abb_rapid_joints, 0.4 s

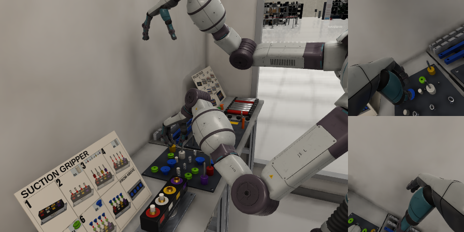R joints 97 11 -34 76 33 -111 31, 836 -54 582, 0 0 -100, 100 0 0, 119, tips 21 -14 152, 30 130 154, 6 130 155. L joints 50 18 -38 104 13 -95 44, 728 48 118, -1 0 -100, -100 -8 1, 22, tips 22 -37 153, 33 -79 155, 9 -79 154. Torso joints 543. Base. Camera 262 1032 670, 40 -84 -36, -91 -42 -4
T_ROB_R: MoveAbsJ [96.9,10.6,-34.3,75.7,33.2,-110.7,31.4], vmax, fine, tool0;
T_ROB_R: g_MoveTo 119.0;
T_ROB_R: Set_thumb [21.3,-13.6,151.9];
T_ROB_R: Set_index [29.9,129.6,153.6];
T_ROB_R: Set_middle [5.7,130.2,154.5];
T_ROB_L: MoveAbsJ [50.3,18.3,-38.5,103.6,13.0,-94.5,44.0], vmax, fine, tool0;
T_ROB_L: g_MoveTo 21.7;
T_ROB_L: Set_thumb [21.8,-37.2,153.3];
T_ROB_L: Set_index [33.3,-79.4,154.5];
T_ROB_L: Set_middle [9.2,-79.2,154.2];
Set_torso [542.6];
Set_base [0.0,0.0,0.0];

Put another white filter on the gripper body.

T_ROB_L: MoveAbsJ [49.6,16.5,-40.0,100.6,10.7,-91.6,44.8], vmax, fine, tool0;
T_ROB_L: g_MoveTo 21.9;
T_ROB_L: Set_thumb [21.8,-37.1,153.3];
T_ROB_L: Set_index [33.2,-80.1,154.5];
T_ROB_L: Set_middle [9.2,-79.8,154.3];
Set_base [0.1,0.0,0.0];
